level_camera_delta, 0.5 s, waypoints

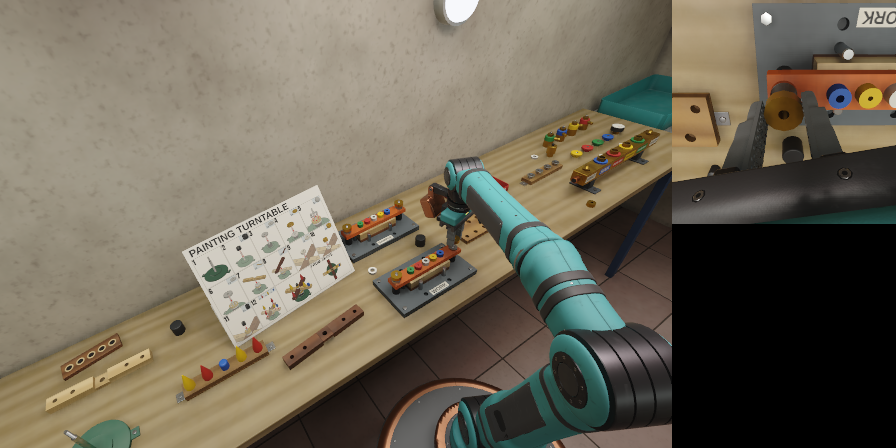R 276 731 772, 0 100 0, -72 0 -69, 31. Base. Camera 840, -7 64 77, 99 11 0

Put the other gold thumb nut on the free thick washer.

R500512500500500500470 B500500500
